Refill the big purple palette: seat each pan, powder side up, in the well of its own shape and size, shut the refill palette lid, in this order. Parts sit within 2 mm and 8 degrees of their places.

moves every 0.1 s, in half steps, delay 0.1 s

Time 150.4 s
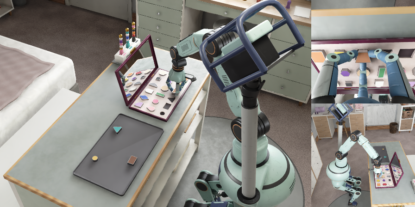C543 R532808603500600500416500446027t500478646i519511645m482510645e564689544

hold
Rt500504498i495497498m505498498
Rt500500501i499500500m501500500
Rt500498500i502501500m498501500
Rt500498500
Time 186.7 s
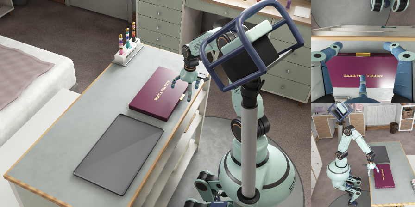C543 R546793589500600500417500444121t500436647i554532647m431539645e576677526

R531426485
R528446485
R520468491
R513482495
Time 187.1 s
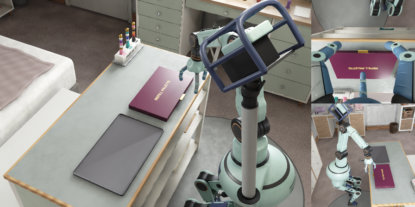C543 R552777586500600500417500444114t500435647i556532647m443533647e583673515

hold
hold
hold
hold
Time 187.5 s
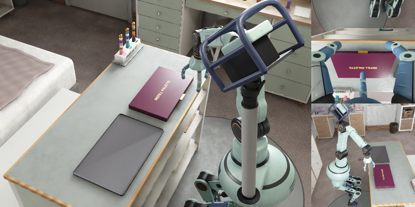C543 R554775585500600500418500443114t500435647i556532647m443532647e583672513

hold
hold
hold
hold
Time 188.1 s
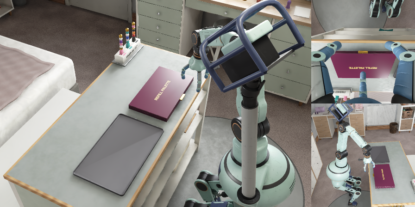C543 R554775586500600500418500443114t500435647i556532647m443532647e583672513

done
